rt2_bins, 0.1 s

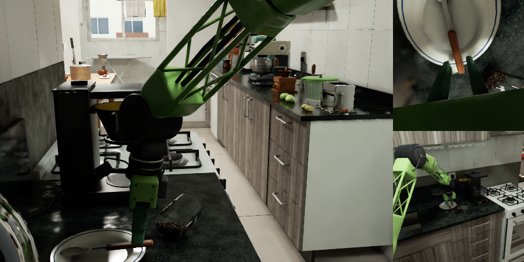R 898 98 38, 9 10 -99, 77 -64 0, 32. Base. Camera 324 553 428, 66 -72 -24, -74 -68 0

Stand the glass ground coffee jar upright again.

0 130 122 137 135 124 139 79 128 128 128
